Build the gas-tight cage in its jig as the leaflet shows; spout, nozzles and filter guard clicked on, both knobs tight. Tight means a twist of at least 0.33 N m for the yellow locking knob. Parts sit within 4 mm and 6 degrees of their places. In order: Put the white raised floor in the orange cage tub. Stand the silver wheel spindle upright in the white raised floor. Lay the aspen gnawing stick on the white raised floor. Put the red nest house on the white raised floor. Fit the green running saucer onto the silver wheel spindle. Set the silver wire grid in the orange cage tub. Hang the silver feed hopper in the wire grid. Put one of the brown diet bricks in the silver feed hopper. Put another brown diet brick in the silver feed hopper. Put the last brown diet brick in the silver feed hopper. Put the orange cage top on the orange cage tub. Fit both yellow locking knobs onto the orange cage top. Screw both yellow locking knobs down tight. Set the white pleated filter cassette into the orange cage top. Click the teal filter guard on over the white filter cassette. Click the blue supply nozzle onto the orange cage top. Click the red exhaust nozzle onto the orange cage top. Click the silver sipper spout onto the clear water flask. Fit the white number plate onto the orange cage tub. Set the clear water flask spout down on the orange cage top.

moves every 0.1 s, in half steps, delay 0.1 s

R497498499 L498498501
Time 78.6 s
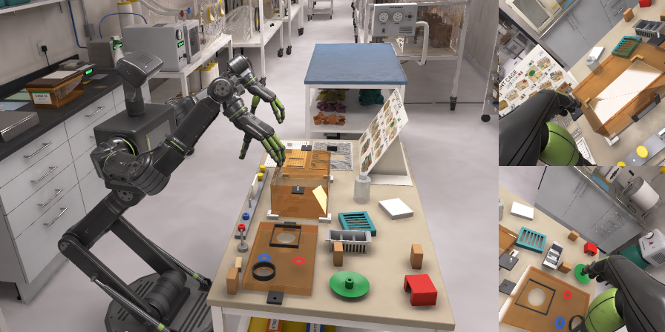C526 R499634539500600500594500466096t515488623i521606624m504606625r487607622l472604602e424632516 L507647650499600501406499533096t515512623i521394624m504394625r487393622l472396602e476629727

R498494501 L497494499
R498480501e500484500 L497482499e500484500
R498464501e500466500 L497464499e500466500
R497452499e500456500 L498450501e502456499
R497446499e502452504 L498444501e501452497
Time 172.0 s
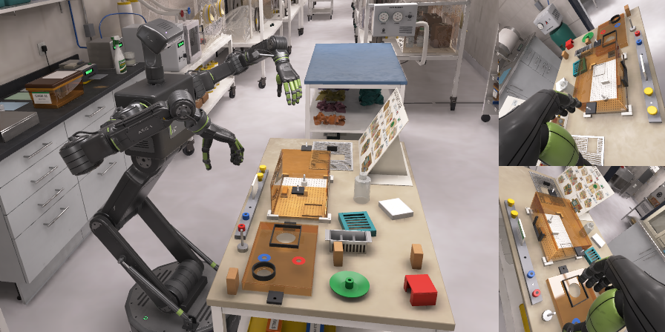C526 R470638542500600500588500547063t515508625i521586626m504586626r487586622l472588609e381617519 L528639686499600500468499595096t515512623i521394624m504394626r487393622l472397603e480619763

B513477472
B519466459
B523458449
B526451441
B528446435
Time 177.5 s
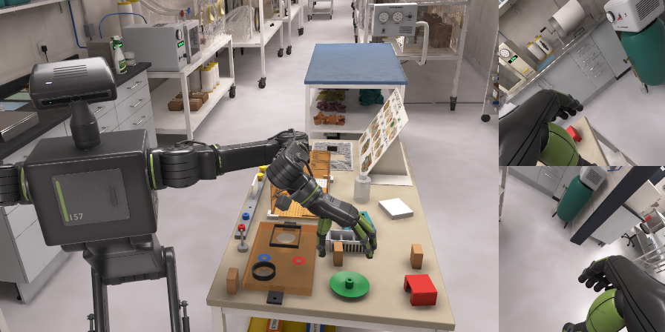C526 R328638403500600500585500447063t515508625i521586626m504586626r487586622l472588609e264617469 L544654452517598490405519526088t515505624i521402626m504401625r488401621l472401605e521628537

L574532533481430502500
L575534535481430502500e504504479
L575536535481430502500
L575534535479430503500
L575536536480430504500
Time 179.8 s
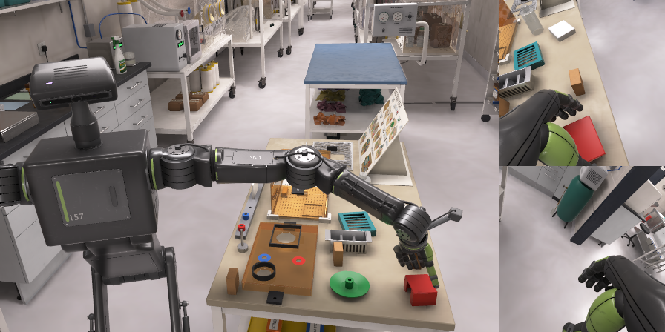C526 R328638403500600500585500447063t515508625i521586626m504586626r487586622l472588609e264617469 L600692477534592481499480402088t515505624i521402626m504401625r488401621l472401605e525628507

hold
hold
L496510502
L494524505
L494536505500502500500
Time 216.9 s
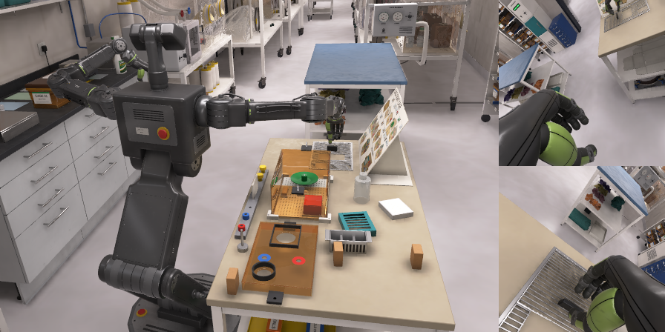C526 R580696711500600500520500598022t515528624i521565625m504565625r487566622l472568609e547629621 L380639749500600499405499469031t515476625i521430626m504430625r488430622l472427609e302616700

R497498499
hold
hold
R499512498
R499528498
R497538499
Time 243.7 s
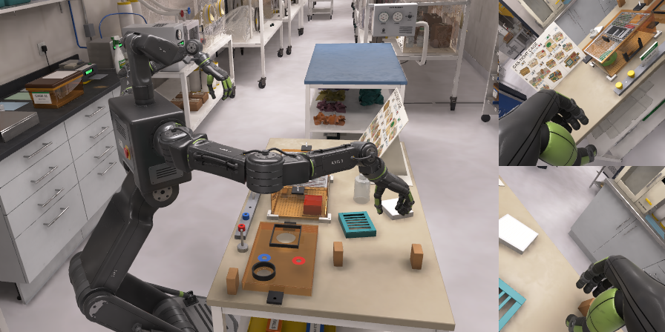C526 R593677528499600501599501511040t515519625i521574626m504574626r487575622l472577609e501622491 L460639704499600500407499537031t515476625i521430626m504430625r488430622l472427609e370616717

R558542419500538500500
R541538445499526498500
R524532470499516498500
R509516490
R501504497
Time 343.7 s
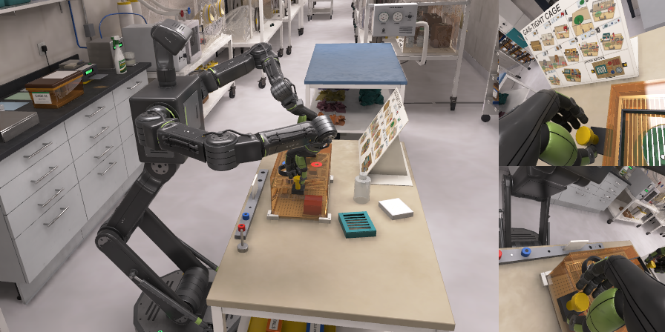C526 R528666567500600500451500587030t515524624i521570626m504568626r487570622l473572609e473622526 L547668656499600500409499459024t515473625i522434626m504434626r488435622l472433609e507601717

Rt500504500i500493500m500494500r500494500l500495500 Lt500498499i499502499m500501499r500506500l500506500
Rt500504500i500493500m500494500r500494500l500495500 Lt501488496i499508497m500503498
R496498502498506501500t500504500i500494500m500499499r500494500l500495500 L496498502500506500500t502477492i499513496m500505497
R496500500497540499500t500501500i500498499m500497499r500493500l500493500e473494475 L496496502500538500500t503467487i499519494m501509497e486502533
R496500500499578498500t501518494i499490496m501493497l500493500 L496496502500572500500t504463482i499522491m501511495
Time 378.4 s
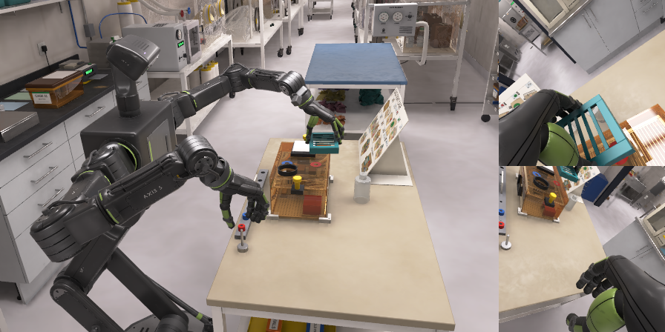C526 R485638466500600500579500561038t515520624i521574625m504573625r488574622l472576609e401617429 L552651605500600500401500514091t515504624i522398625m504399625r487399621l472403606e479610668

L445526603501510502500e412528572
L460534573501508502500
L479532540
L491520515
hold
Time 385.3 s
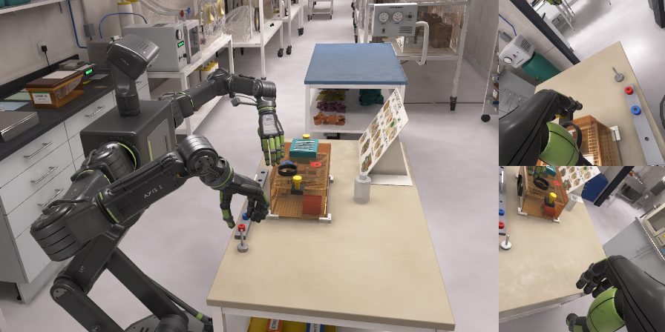C526 R485638467500600500579500561038t515520624i521574625m504573625r488574622l472576609e401617429 L503660593500600499495501600096t515513623i521398625m504394625r487394621l472399604e466618680

L431568439501568502500e564518447
L438576444500560500500e561528445
L448578453498550501500e552532449
L466566473500532500500e532526464
L482544488500516500500
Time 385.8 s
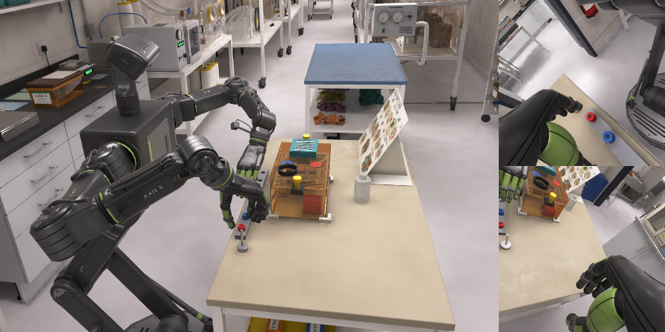C526 R485638466500600500579500561038t515520624i521574625m504573625r488574622l472576609e401617429 L486680577498600501551500586096t515513623i521398625m504394625r487394621l472399604e482623667

L493522499
hold
hold
hold
L498498501
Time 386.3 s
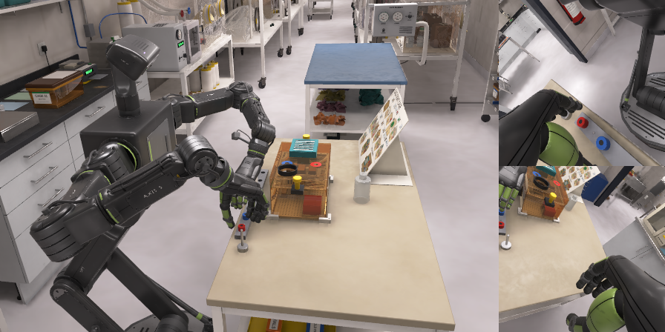C526 R485638466500600500579500561038t515520624i521574625m504573625r488574622l472576609e401617429 L484686576498600501557500582096t515513623i521398625m504394625r487394621l472399604e484626664

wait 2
Li501496499m501500500r500508502l500498499
Li502496499r500532498l501518505
Li503496499m502500500r501559474l505549496
Lm502500500r502556449l507562471
Lr502533452l504542454
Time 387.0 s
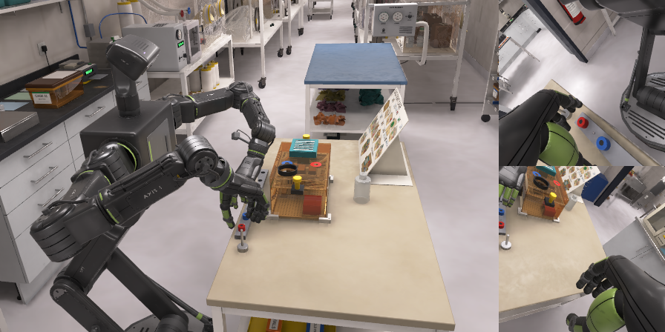C526 R485638466500600500579500561038t515520624i521574625m504573625r488574622l472576609e401617429 L484686575498600501557500582096t515513623i523395624m505394625r488441610l475433607e484626664

Ll501516461
Ll500501483
Lr500500494l501500494
L501508502t500488502i500512501m500512500l501499497
L503522501499500498500
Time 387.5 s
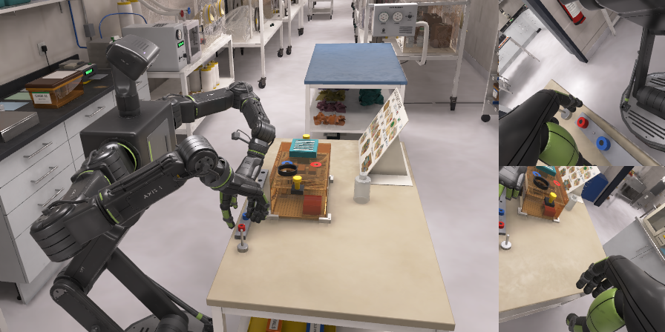C526 R485638466500600500579500561038t515520624i521574625m504573625r488574622l472576609e401617429 L484687575498600501557500582096t515511623i524397625m506396625r490460567l479462561e484627664

L503534501t500487501i500513500m500512500r500500499
L503536501t501491500i500511500m500512500
L500528500i500512500m500512500
L498512501i500512500m500512500
Lt500498498i500511500m500512500
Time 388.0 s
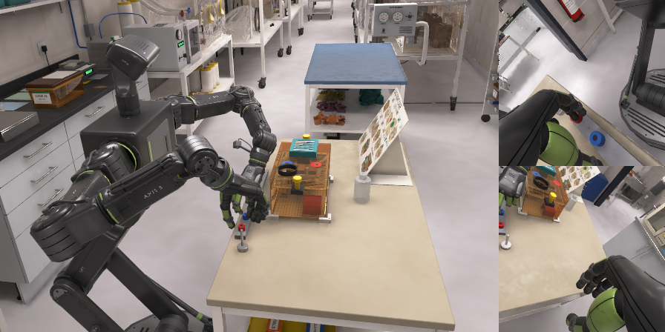C526 R485638466500600500579500561038t515520624i521574625m504573625r488574622l472576609e401617429 L485694575499600501557500582065t516496626i524416626m506415625r490460566l479461560e484630663

Lt499491499i500505500m500507500
Lt499489500i500505500m500505500
Lt500488500i500503500m500503500
Lt500496500l500500499
L501498502t501483497i499511498m500511497r500500498l500500498
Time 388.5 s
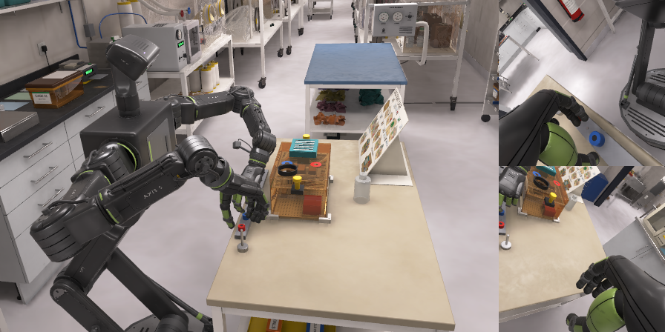C526 R485638466500600500579500561038t515520624i521574625m504573625r488574622l472576609e401617429 L485694575499600501557500582044t515484624i524426625m506425625r490460566l479461560e484630663

Lt500496500i500501500m500501500r501500500l501500500
Lt501485498i500507499m500507499r500500499l500500499
L498500501t500504501i501495501m500495501r500500501l500500501
hold
L498502501t499507501m500495501
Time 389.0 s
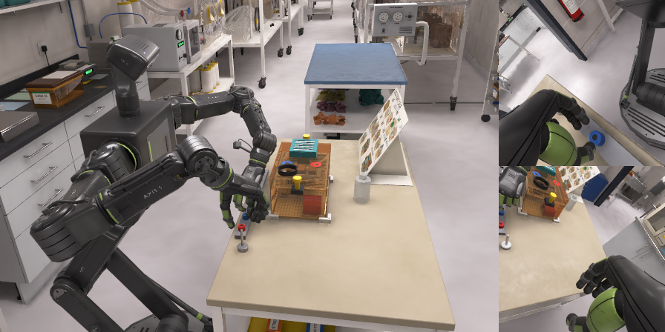C526 R485638466500600500579500561038t515520624i521574625m504573625r488574622l472576609e401617429 L485695575499600501557500582033t516476624i524429625m506429625r490460566l478461559e484630663

L496518502
L496536502
L496540502499498498500e502512495
L496532502
L499516503
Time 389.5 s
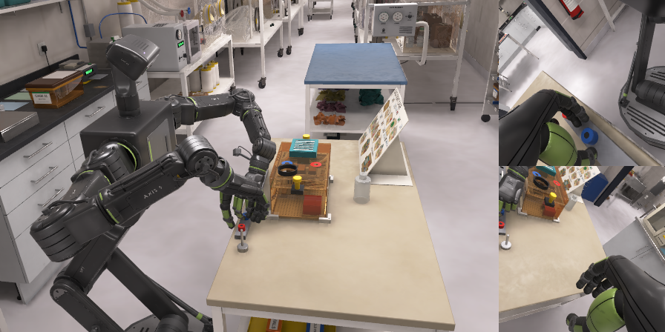C526 R485638466500600500579500561038t515520624i521574625m504573625r488574622l472576609e401617429 L485702575500600501557500582038t515479624i524427625m506426625r490460566l478461560e485633662

hold
hold
Lt500494500i500506500m500506500
Lt500497500i500502500m500502500
L498498501t501487498i499506499m500506498r500500498l501500498
Lt500496500i500506500m500505500r500499500l501500500
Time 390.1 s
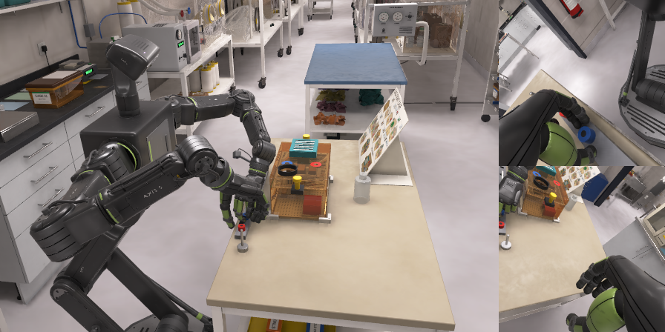C526 R485638466500600500579500561038t515520624i521574625m504573625r488574622l472576609e401617429 L485703575500600500557500583031t515476624i524431626m506430625r490460566l478461560e485633662

Li500505500r500500501
Lt499500501i500504500m500503501r500500501l500500501
Lt500498500i500504500m500505500
Lt500496500m500504500
Lt501491498i499504499m500504498r500500499l500500499
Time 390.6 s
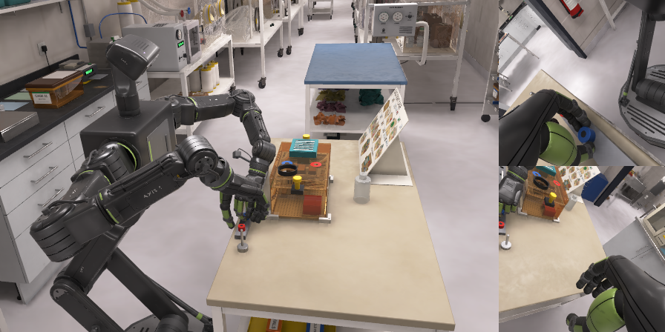C526 R485638466500600500579500561038t515520624i521574625m504573625r488574622l472576609e401617429 L485703575500600500556500583020t515471624i524436625m506436625r490460566l479461560e485633662

Lt502483494i499507497m500507496r500500497l501500497
Lt502480493i498508497m500508496
Lt502483494r500500497
Lt502480493i498511496m499510496r500500497l501500497
Lm499511496
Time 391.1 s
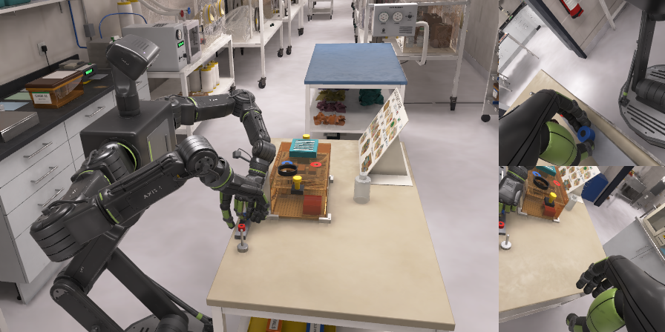C526 R485638466500600500579500561038t515520624i521574625m504573625r488574622l472576609e401617429 L485703575500600500557500583016t515468624i523437625m507437625r490460563l479461557e485633662

Li499512496r500500497
Lr500500497l500500498
hold
hold
L499484503t501481493i498509497m500509496r500499498l500499498
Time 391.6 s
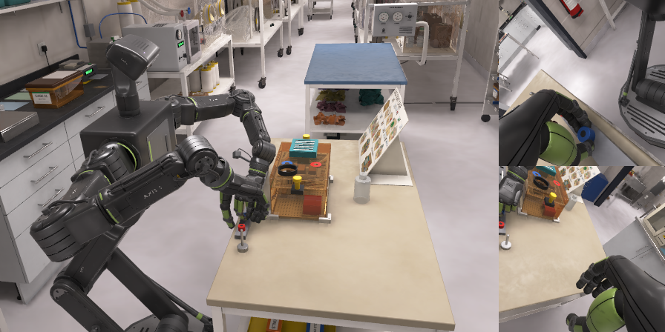C526 R485638466500600500579500561038t515520624i521574625m504573625r488574622l472576609e401617429 L485703575500600500557500583016t515469624i524439625m506438625r491460559l479461553e485633662

L499468503
L499448503500498500500t501482495m500508497
L502428505500496500500r499499499l500499499
L515404513500484500500e486454522
L525388522501472502500t502483495i498508498r499498499l500499500
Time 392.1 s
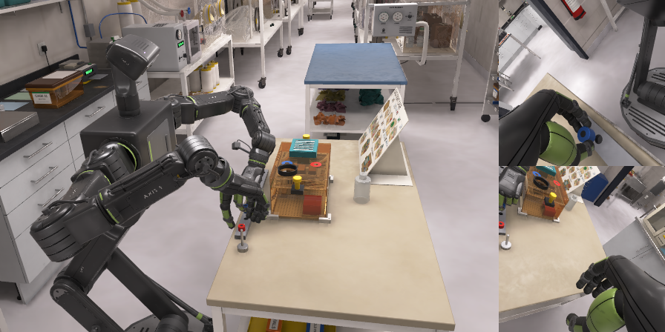C526 R485638466500600500579500561038t515520624i521574625m504573625r488574622l472576609e401617429 L485693576500600500555500583016t515469624i524439625m506437625r490459557l479460551e484629664

L536386532501458502500t502484495l500499500
L547394542500444500500
L557408549500436500500
L562420551500430500500
L565436552500428500500t501486495i499507497m500507497e457476530
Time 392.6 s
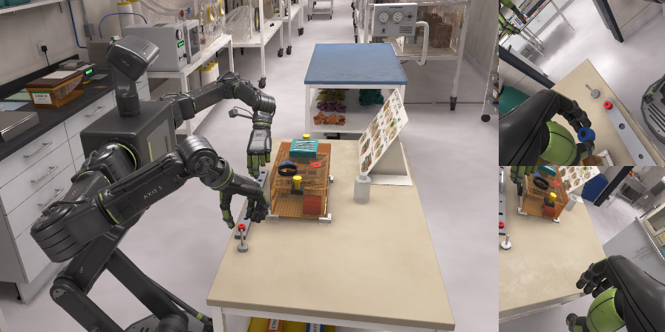C526 R485638466500600500579500561038t515520624i521574625m504573625r488574622l472576609e401617429 L498663586499600500509500600016t515469624i524438625m506437625r490458556l478458551e470618677

L563450553500428500500t501487496i499507498
L563466553500428500500m500506498
L563482553502428499500t502484495i498508498m499508497
L560506550502432499500t502482494i498509497
L553528544502440499500
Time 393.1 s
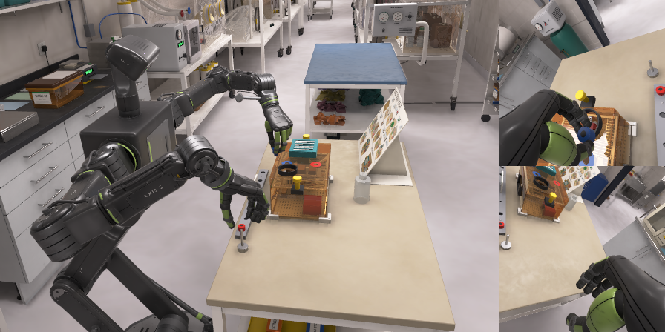C526 R485638466500600500579500561038t515520624i521574625m504573625r488574622l472576609e401617429 L514653598499600500450499587016t515469624i524438625m506437625r490458556l478458551e463615682

L533542529500460500500t502483495
L515542513499482498500
L502526504t502486496i499507498m500507498
L498508501502500499500t501489497i499506498m500505498r500499499
hold
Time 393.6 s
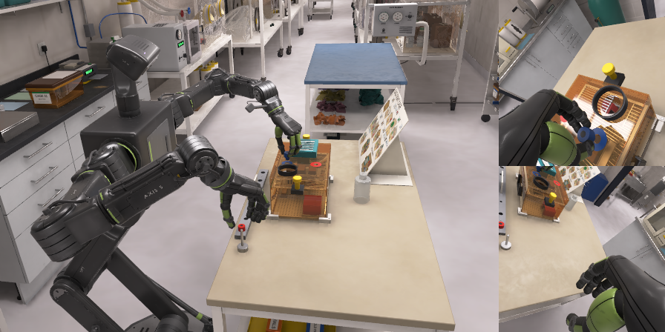C526 R485638467500600500579500561038t515520624i521574625m504573625r488574622l472576609e401617429 L523662605499600500426499567016t515469624i524438625m506438625r490458556l478458551e462618683

Li499505498
Lt501490497
hold
L496498500t501488497i499506499
Lt501486496i499507498m500506498
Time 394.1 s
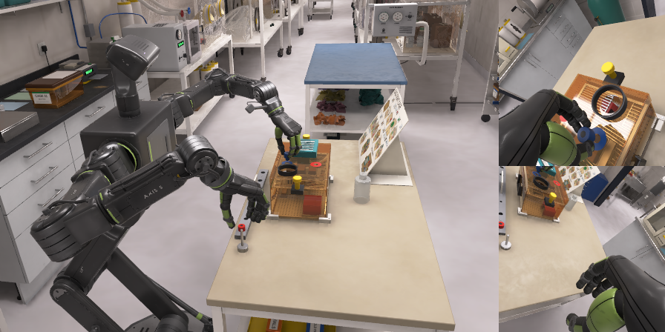C526 R485638466500600500579500561038t515520624i521574625m504573625r488574622l472576609e401617429 L523662605499600501426499567017t515470624i524438625m506437625r490457556l478458551e462618683

Lt502485495m500507497
hold
Lt501487496
hold
L498504501t501486496
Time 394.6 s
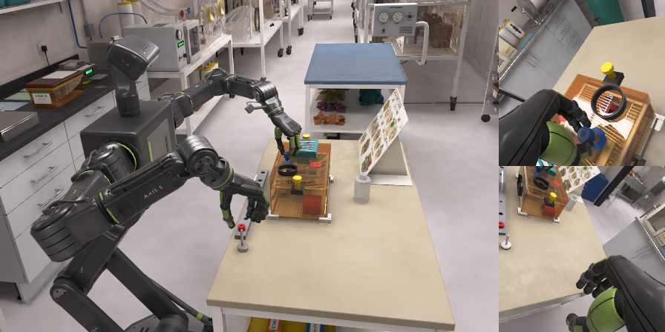C526 R485638466500600500579500561038t515520624i521574625m504573625r488574622l472576609e401617429 L522662605499600501426499567016t515469624i524438625m506437625r490457556l478458551e462618683

L496512500500498500500
L496516500
L498512501
L498510501501500502500
L496510502
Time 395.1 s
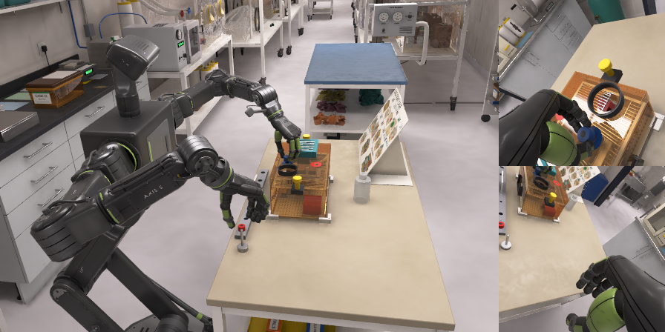C526 R485638466500600500579500561038t515520624i521574625m504573625r488574622l472576609e401617429 L522665605499600501425499566016t515469624i524438625m506438625r490457556l478458551e462619683

L495510502t502484495i499508497
Lt502482494i498509497m500508497
Lt502479492i498511496m500510496
Lt503477492i498512496m500511496
Lt503476491
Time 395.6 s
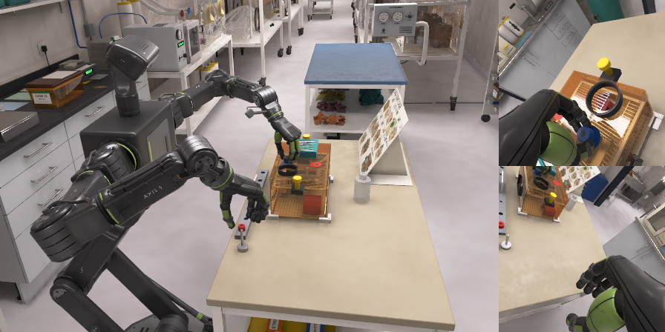C526 R485638466500600500579500561038t515520624i521574625m504573625r488574622l472576609e401617429 L522666605499600501425498566016t515469624i524439625m506437625r490457556l478458551e462619683

L497506503501500502500t503476491i498513496m500512495
L495512502
L493516503502500504500t503478492i497512496m499511496
L494518505t502479493i497511496
L494522505504500505500t503481493i498511496m499510496
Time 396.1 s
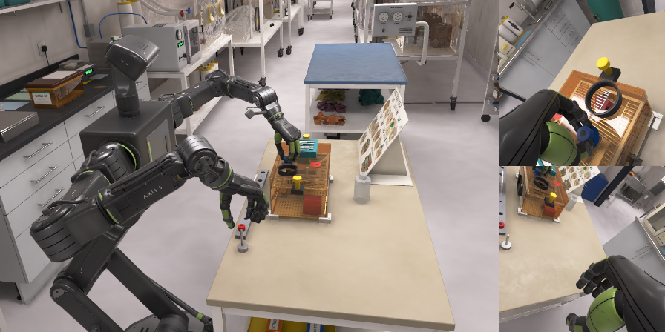C526 R485638466500600500579500561038t515520624i521574625m504573625r488574622l472576609e401617429 L522667604498600501425498566015t514468624i524439625m506437625r490457556l478458551e462619683

L492526506
L492522506t503482494
Lt504479493m500511496
L494516505t504475491i497513495m500513495
L495510502501500502500t504474490m500514495
L496504502
L498498501498500501500
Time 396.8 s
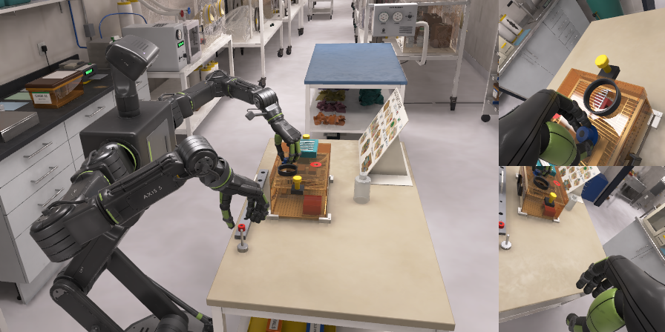C526 R485638466500600500579500561038t515520624i521574625m504573625r488574622l472576609e401617429 L522668605498600502425497566015t514468623i524439625m506437624r490457556l478458551e463619683

L498496501t505475490m500513495
L498498501499500498500t505476491i498512496
Lt504477492m500511496
Lt504478492i498511496
Lt504480493m499510496
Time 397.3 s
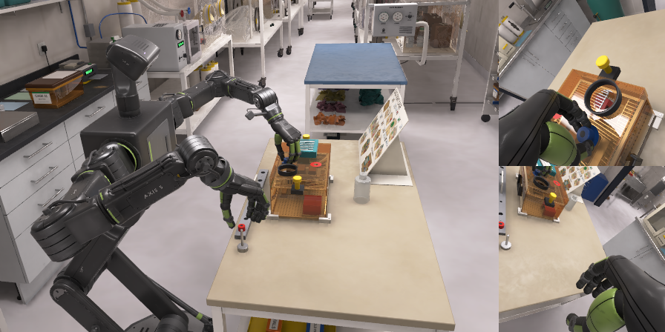C526 R485638467500600500579500561038t515520624i521574625m504573625r488574622l472576609e401617429 L522668605499600502425498566016t514469624i524439625m506437625r490457556l478458551e462619683

Lt502490497i499505498m500505498
Lt500499500i500500501m500501500
Lt500502500i500498500m500498500
Lt500504500i500496500m500496500
L498498501t500507500i500492500m500492500r500501502l500501501
Lt501507500i500492500m500492500r500504503l500500503
Lt501504500m500496500r500501505l500501503
Li500498500r500501504l501502506
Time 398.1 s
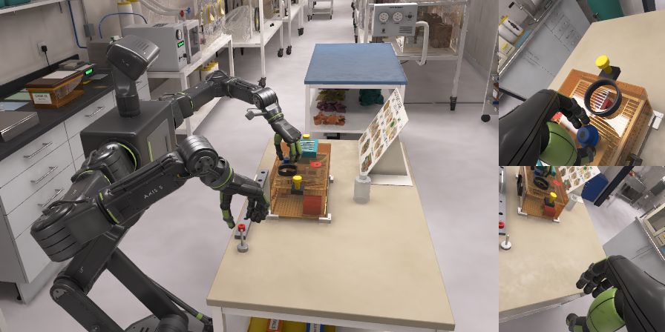C526 R485638466500600500579500561038t515520624i521574625m504573625r488574622l472576609e401617429 L522668605499600502425498566032t515477624i524430625m506429625r490459558l478459553e462619683

L498490501r500500507e498490501
L498476501l500500503
L497456499500502500500l500500502
L493438494500504500500
L480440480500516500500t500503500i500498500m500498500
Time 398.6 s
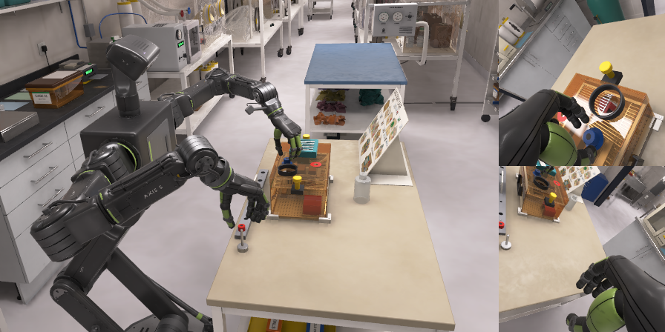C526 R485638467500600500579500561038t515520624i521574625m504573625r488574622l472576609e401617429 L522662604498600501426498567033t515477624i524429625m506429625r490460565l478460558e462617683

L462460460500536500500l501500501
L445488441498554501500
L435516428498564501500
L431538423498568501500e538500472
L429552424498570501500
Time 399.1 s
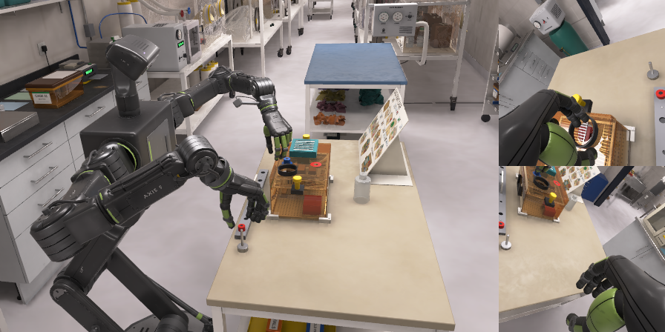C526 R485638466500600500579500561038t515520624i521574625m504573625r488574622l472576609e401617429 L508659588499600501467498594038t515480624i524427625m506427625r490460566l479461559e469615678

L431560423498570501500
L432566425498568501500
L433572429498564501500
L436576430498562501500e562530428
L441578436498558501500e558534424
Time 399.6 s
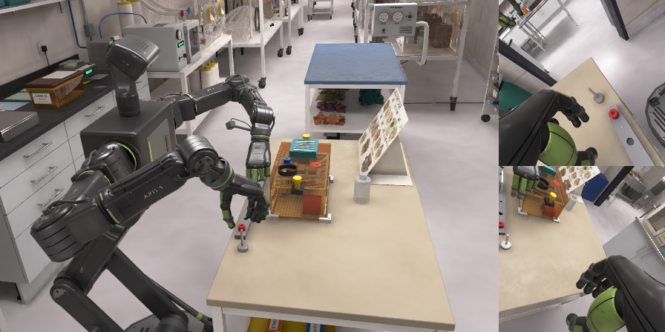C526 R485638466500600500579500561038t515520624i521574625m504573625r488574622l472576609e401617429 L492675570499600501523499597038t515480624i524427625m506427625r490460566l479461559e482620666

Re500498500 L447580445497552499500e548544426
L459572457497540499500e535544436
L474556476497524499500e519532463
L488532492e506522484
L496512500500502500500e502512495
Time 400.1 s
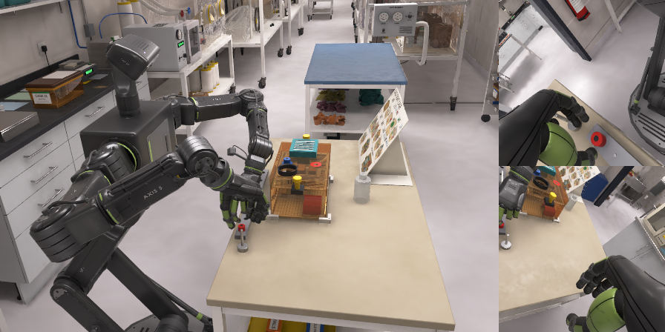C526 R485638466500600500579500561038t515520624i521574625m504573625r488574622l472576609e401617429 L481694558499600501556500583038t515480624i524427625m506427625r490460566l479461559e493629649

L499500503e501502497
Le500500500
hold
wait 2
L500498504
hold
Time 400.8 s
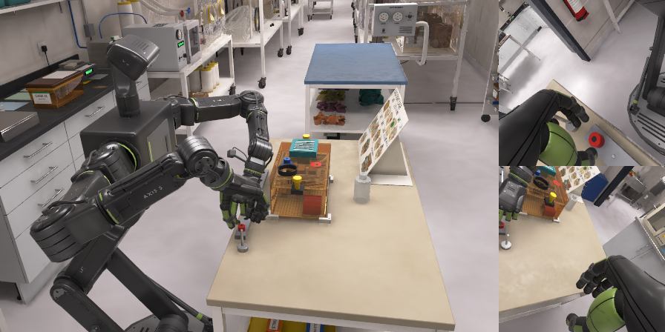C526 R485638466500600500579500561038t515520624i521574625m504573625r488574622l472576609e401617429 L481695558499600501557500582038t515480624i524427625m506427625r490460566l479461559e493631648

hold
hold
L500520500
L500538500
L499540503
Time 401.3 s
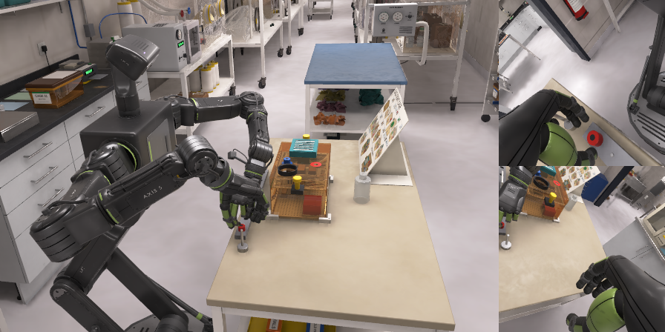C526 R485638466500600500579500561038t515520624i521574625m504573625r488574622l472576609e401617429 L481698558499600501556500583038t515480624i524427625m506427625r490460566l479461559e493632648

L499530503499502498500
L498518501
hold
hold
Lt500495500i500506500m500505500
Lt500489500i500512500m500512500
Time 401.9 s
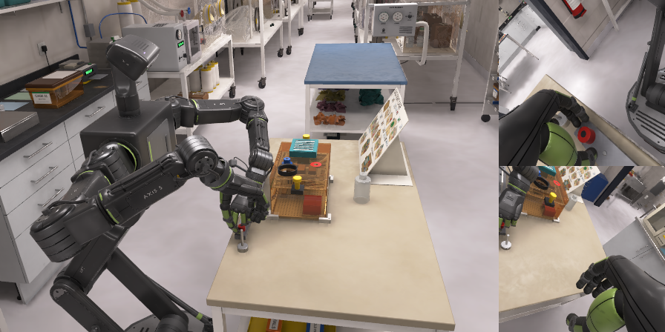C526 R485638466500600500579500561038t515520624i521574625m504573625r488574622l472576609e401617429 L481703558500600501557499582038t515480624i524427625m506427625r490460566l479461559e493636647

Lt500489500
Li500506500m500505500
L499498503t500502501
Lt501491498i499506498m500505498r500500499l500500499
Lt502480493i498512496m499511495r500500497l500500497
